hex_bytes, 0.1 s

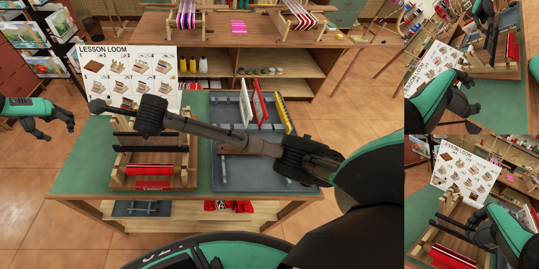R -163 423 338, -29 96 0, 0 0 100, 3, tips 14 35 124, 24 54 125, 6 53 125, -10 43 56, -22 41 51. L -425 420 336, 0 100 0, -78 0 -63, 44, tips 15 -17 124, 24 -76 125, 6 -77 125, -10 -40 66, -21 -39 60. Base. Head -20 51. Camera 1427, 1 79 62, 100 -1 0

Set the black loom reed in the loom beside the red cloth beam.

7FA7FA828800800800FFF800800800800800800800800800800800800800800800800800800800800800889800800800800800800800800800800800800800800800800800800800800
